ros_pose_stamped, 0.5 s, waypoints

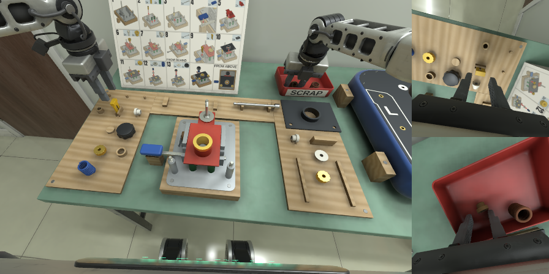R 632 -288 10, 16 -2 -99, -17 -99 0, 33. L 501 289 89, 0 0 -100, 100 -7 0, 36. Base. Head 2 55. Camera 112 2 432, 57 2 -82, 3 -100 0
right_pose: {position: {x: 0.6320, y: -0.2884, z: 0.0102}, orientation: {x: 0.993, y: -0.084, z: 0.079, w: 0.005}}
right_gripper: {position: 0.0326}
left_pose: {position: {x: 0.5013, y: 0.2891, z: 0.0894}, orientation: {x: -0.732, y: -0.682, z: 0.002, w: 0.001}}
left_gripper: {position: 0.0360}
base: {forward: 0.0000, left: 0.0000, turn_left: 0.000}
head: {pan: 0.028, tilt: 0.960}

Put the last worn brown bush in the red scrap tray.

right_pose: {position: {x: 0.6295, y: -0.2891, z: 0.0298}, orientation: {x: 0.993, y: -0.082, z: 0.079, w: 0.005}}
left_pose: {position: {x: 0.5013, y: 0.2891, z: 0.0893}, orientation: {x: -0.732, y: -0.682, z: 0.002, w: 0.000}}
base: {forward: 0.0001, left: 0.0000, turn_left: 0.000}
head: {pan: 0.030, tilt: 0.958}
